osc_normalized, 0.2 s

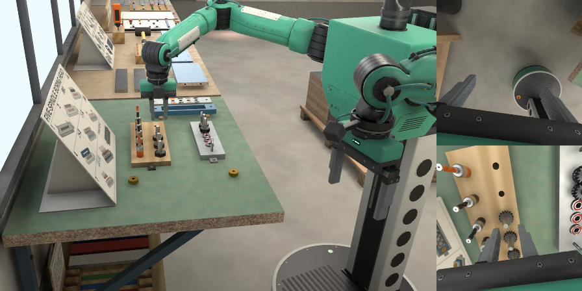R 622 -358 104, -1 0 -100, -97 24 1, 30. L 509 430 258, 0 0 -100, 0 -100 0, 110. Base. Camera 1015 911 675, -39 -80 -46, -91 42 4

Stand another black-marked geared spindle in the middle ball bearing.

[0.035, -0.002, -0.058, 0.000, 0.000, 0.000, 0.46, 0.000, 0.000, 0.000, 0.000, 0.000, 0.000, -1.00, 0.000, 0.000, 0.000]
